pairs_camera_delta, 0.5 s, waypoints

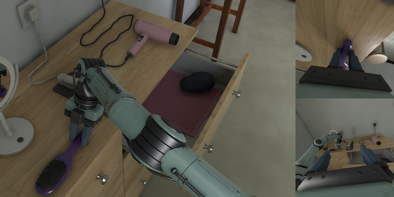R 423 -63 698, -95 -20 24, 31 -63 71, 94. L -201 116 919, -25 85 47, 91 37 -19, 28. Camera 779, 3 -68 -73

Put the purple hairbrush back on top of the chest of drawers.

R: position x=+0 y=+0 z=+0 | L: position x=+0 y=+0 z=+0 rotation rx=+0.5 ry=+0.0 rz=+0.1 grip=+11
